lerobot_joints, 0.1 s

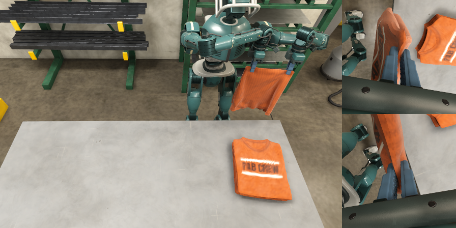R joints 115 -5 -79 100 107 -98 27, 286 103 1186, 17 -3 -98, 97 -16 18, 8. L joints 99 76 -61 130 110 -110 -40, 317 294 1192, 17 -3 -98, 97 -15 17, 6. Torso joints 457. Base. Camera 1197 -427 1974, -62 6 -79, 7 100 3
{"right_j1.pos": 115.1, "right_j2.pos": -5.5, "right_j3.pos": -79.2, "right_j4.pos": 99.6, "right_j5.pos": 107.1, "right_j6.pos": -98.1, "right_j7.pos": 26.7, "right_grip.pos": 7, "left_j1.pos": 98.6, "left_j2.pos": 75.7, "left_j3.pos": -60.7, "left_j4.pos": 130.2, "left_j5.pos": 109.8, "left_j6.pos": -109.9, "left_j7.pos": -40.5, "left_grip.pos": 6, "t1.pos": 456.8, "forward.pos": 0.0, "left.pos": 0.0, "turn_left.pos": 0.0}

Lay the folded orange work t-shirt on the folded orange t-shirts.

{"right_j1.pos": 113.1, "right_j2.pos": -5.4, "right_j3.pos": -80.6, "right_j4.pos": 100.6, "right_j5.pos": 106.2, "right_j6.pos": -96.7, "right_j7.pos": 27.2, "right_grip.pos": 5, "left_j1.pos": 96.2, "left_j2.pos": 76.8, "left_j3.pos": -61.8, "left_j4.pos": 131.4, "left_j5.pos": 108.6, "left_j6.pos": -108.3, "left_j7.pos": -41.0, "left_grip.pos": 4, "t1.pos": 456.8, "forward.pos": 0.0, "left.pos": -0.2, "turn_left.pos": 0.0}
